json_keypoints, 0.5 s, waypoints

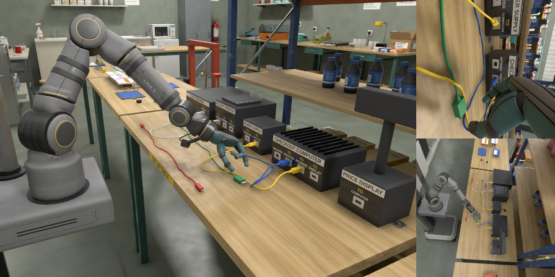R 522 -129 49, 11 -66 -74, 99 12 4, 24, tips 13 14 104, 13 65 105, 6 36 62. Base. Camera 71 -839 444, 42 84 -35, 89 -45 0
{"arm": {"points": [509.0, -48.9, 137.9, 500.6, -131.2, 48.3, 543.9, -126.0, 50.0], "thumb": [12.8, 14.3, 104.2], "index": [13.0, 64.6, 105.3], "middle": [5.6, 36.5, 62.4]}, "base": [0.0, 0.0, 0.000]}

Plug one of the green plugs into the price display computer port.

{"arm": {"points": [509.3, -47.2, 99.7, 505.9, -128.9, 10.2, 539.4, -124.9, 11.6], "thumb": [12.9, 20.5, 104.2], "index": [13.0, 55.6, 105.3], "middle": [5.6, 36.5, 62.5]}, "base": [0.0, -0.1, 0.000]}
